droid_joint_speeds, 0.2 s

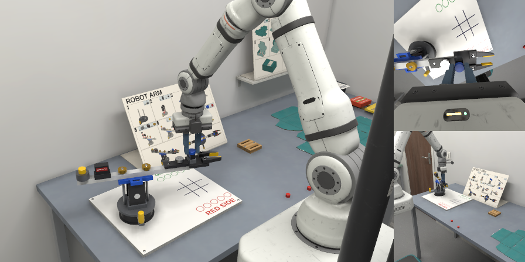R joints -4 26 116 0 38 28, 527 32 223, 0 0 -100, -40 -92 0, 23. Torso joints 582. Base. Camera -296 705 827, 68 -57 -45, -63 -77 2

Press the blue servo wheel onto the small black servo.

[0.00, -0.02, -0.02, 0.00, 0.04, 0.00, 1.00, 0.001, 0.000, 0.000, 0.00]
